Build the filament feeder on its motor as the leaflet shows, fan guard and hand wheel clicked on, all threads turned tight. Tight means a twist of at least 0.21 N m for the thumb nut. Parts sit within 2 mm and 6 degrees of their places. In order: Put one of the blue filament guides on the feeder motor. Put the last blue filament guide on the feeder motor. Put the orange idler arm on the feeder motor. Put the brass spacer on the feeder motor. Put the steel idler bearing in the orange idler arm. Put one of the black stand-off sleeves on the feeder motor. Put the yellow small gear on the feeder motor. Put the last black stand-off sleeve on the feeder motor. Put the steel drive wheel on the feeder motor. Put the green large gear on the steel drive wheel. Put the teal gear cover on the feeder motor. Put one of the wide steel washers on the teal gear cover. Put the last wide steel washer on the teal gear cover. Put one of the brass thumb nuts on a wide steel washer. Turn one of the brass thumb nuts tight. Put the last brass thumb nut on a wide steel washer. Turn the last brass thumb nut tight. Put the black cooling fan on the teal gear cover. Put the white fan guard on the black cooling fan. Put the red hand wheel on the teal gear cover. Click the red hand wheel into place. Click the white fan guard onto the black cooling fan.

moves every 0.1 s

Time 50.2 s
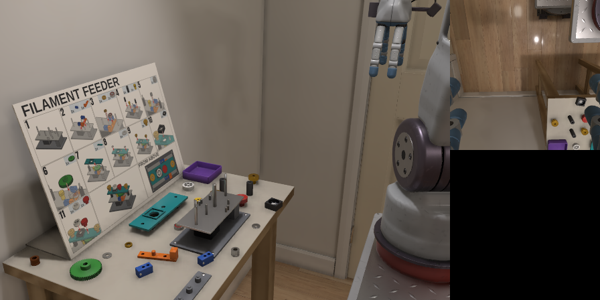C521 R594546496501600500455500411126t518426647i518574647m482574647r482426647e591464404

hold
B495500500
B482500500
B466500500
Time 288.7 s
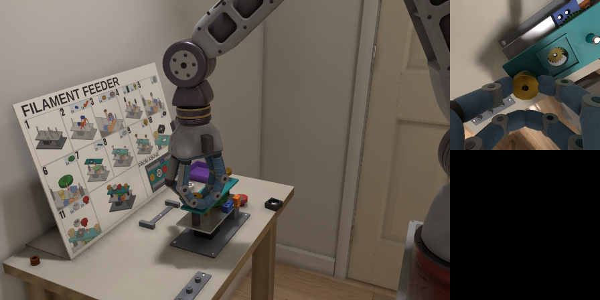C521 R489594430503600495588500548019t518484645i518518645m482504640r482495640e561473420

R499498499500518500500
hold
hold
hold
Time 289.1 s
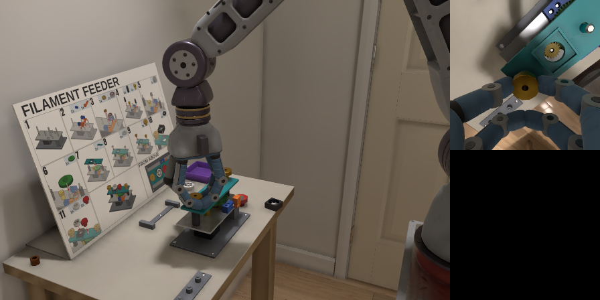C521 R489594430502600495593500538019t518484645i518518645m482504640r482495640e561473420

R499498500501511500500
R498498499501521500500
R497498499500526500500
R497498499500525500500
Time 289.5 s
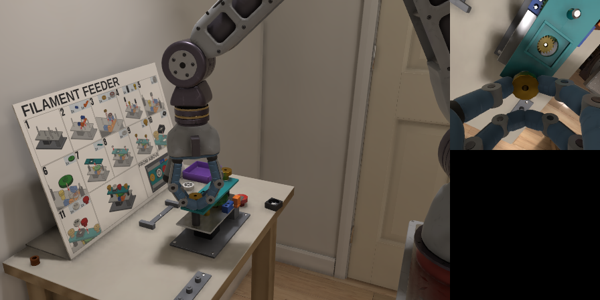C521 R487594430501600494599500511019t518484645i518518645m482504640r482495640e560474420

R498498500500517500500
R500498500
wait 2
Rt500525487i500462479m500474483r500526483
Rt500501500i500499500m500499500r500501500
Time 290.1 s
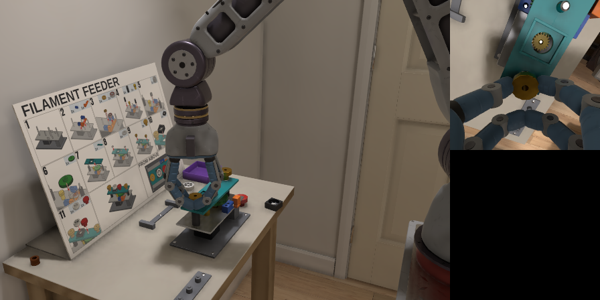C521 R487594430500600494600500500019t518483645i518518646m482504640r482495641e560474420

Rt500499500i500500501m500499500r500501500
Ri500501500m500500499r500500499
Rt500501499r500501499
Rt500500499i500500499m500500499r500500499
Rt500497499i500504499m500504500r500496500
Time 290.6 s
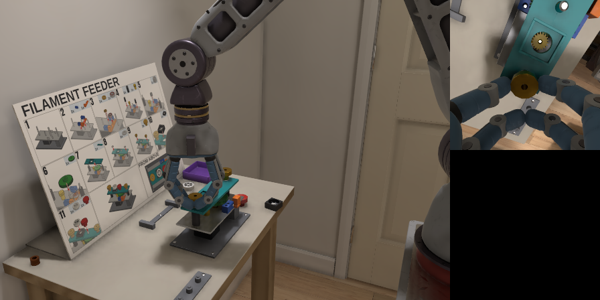C521 R487593430500600494600500501025t518480645i518520646m482507641r482493641e561473420

Rt500494500i500506499m500512503r500488503
Rt500493501i500506500m500515505r500486504
Rt500496501i500503501m500513505r500487504
Rt500500501m500509503r500492503
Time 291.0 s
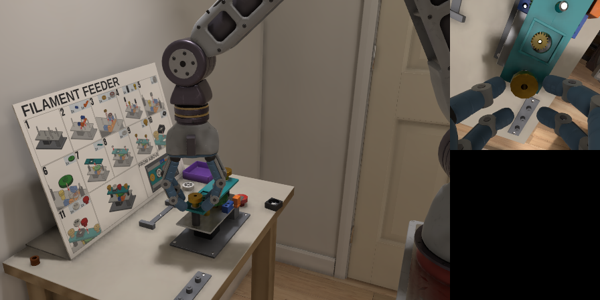C521 R487593430500600494600500501037t518473646i518526646m482520645r482480645e561473420

Rr500495502
Ri500499500
Rm500502500
Rr500499500
hold
R500500500500498500500
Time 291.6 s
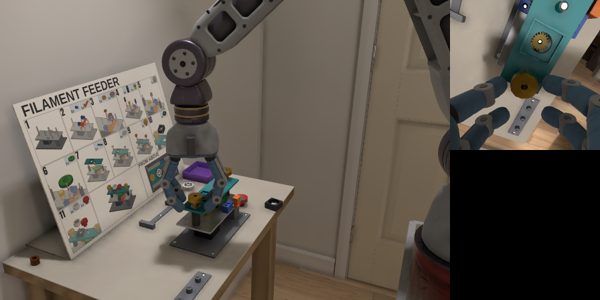C521 R487593430500600494600500501035t518475647i518526647m482525646r482475647e561473420

R502500501500486500500
R505500502500467500500
R507500503500452500500
R507500503500445501500
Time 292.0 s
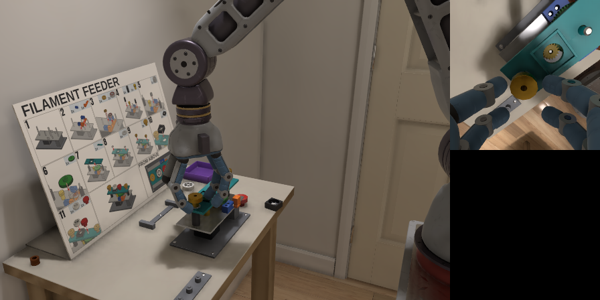C521 R489593430503600495592500540035t518475647i518526647m482525646r482475647e561473420

R507500505500443501500
R506500506500442500500
R504500508500442500500
R502500508500442500500
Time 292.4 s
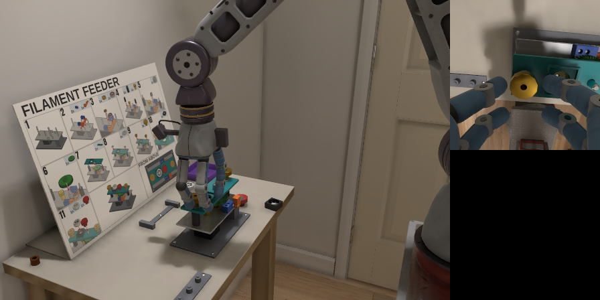C521 R491593433505600498534500594035t518475647i518526647m482525646r482475647e562473420

R501500507500455500500
R500500503500476500500
hold
hold
